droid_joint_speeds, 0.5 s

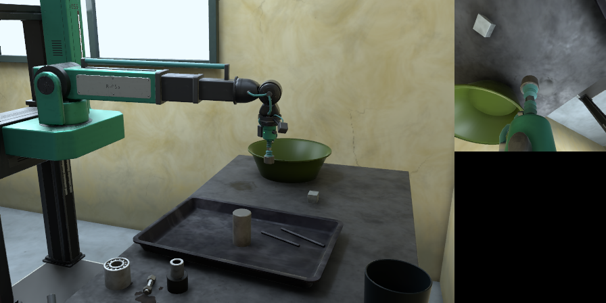R joints -10 88 91 87 0 -88 -132, 699 113 126, 0 0 -100, -61 -79 0, 0. Torso joints 518. Camera 1017 -1131 508, -33 90 -28, 94 34 0

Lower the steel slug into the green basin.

[-0.31, 0.04, 0.037, 0.037, 0.00, -0.05, 0.04, 1.00, 0.000]
